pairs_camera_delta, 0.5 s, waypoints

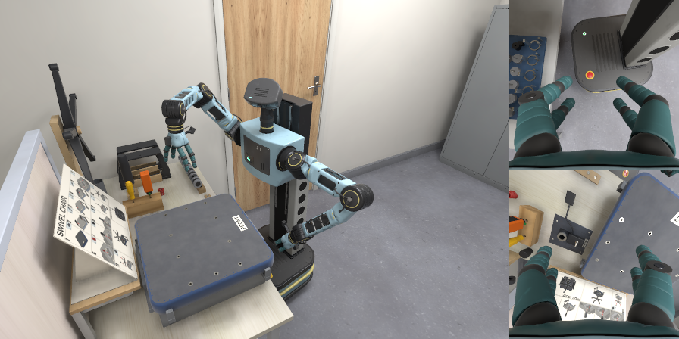R -303 -31 1176, -2 87 49, 80 30 -52, 112, tips 19 -66 131, 19 66 131, -19 66 131, -19 -66 131. L 142 369 1417, -26 46 85, 87 -28 41, 60, tips 19 38 131, 19 -38 131, -19 -38 131, -19 38 131. Base. Camera 1635, -2 -85 -52

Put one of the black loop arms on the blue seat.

R: position x=-7 y=+9 z=+4 rotation rx=-0.2 ry=-2.6 rz=-1.5 grip=-18 thumb thumb_x=+0 thumb_y=+12 thumb_z=+0 index index_x=+0 index_y=-12 index_z=+0 middle middle_x=+0 middle_y=-12 middle_z=+0 ring ring_x=+0 ring_y=+12 ring_z=+0 | L: position x=+0 y=+0 z=+0 grip=+1 thumb thumb_x=+0 thumb_y=+0 thumb_z=+0 index index_x=+0 index_y=-1 index_z=+0 middle middle_x=+0 middle_y=-1 middle_z=+0 ring ring_x=+0 ring_y=+0 ring_z=+0 | base forward=+0 left=+0 turn_left=+0.0
